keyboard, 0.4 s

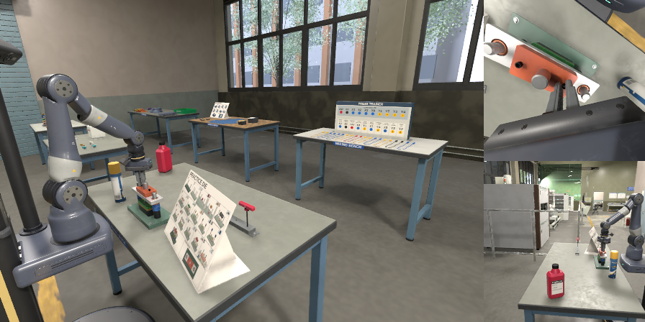R -489 434 1138, 1 100 2, -100 1 4, 9. Base. Camera 580, -1 29 96, 100 4 0

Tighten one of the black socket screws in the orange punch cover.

> e46 j1 x8
